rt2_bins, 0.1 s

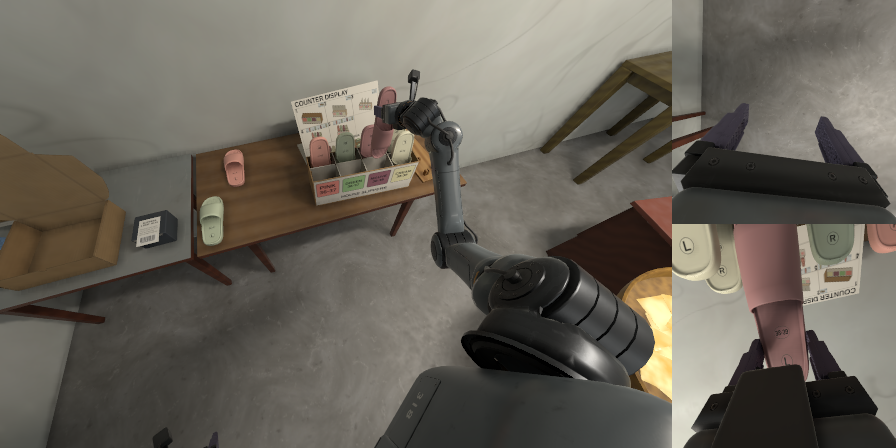R 538 -682 1134, 74 -50 -46, 56 83 0, 62. L 326 328 867, 35 14 -93, -48 -82 -30, 94. Base. Head -49 60. Camera 204 -50 1585, 33 -37 -87, -75 -66 0

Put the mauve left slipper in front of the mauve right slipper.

0 129 129 119 128 128 128 96 128 128 128 128 128 128 0 128 128 128 128 128
